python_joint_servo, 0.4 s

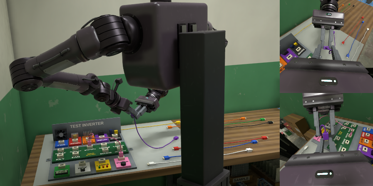R joints 33 75 -76 109 -26 35 27, 339 -143 1014, 1 91 -42, 100 -1 0, 17. L joints 66 34 -103 113 -22 -8 59, 338 -121 1037, -1 -78 -62, -100 1 0, 34. Torso joints 905. Base. Camera -612 840 1442, 66 -71 -23, -74 -67 -5
right.servo_j([0.578, 1.314, -1.323, 1.906, -0.453, 0.612, 0.468])
right.gripper.move(0.017)
left.servo_j([1.146, 0.588, -1.798, 1.964, -0.386, -0.134, 1.030])
left.gripper.move(0.034)
torso.move(0.905)
base.move(0.000, 0.000, 0.000)

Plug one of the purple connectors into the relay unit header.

right.servo_j([0.578, 1.314, -1.323, 1.907, -0.453, 0.611, 0.468])
right.gripper.move(0.000)
left.servo_j([1.147, 0.585, -1.798, 1.963, -0.389, -0.140, 1.032])
left.gripper.move(0.000)
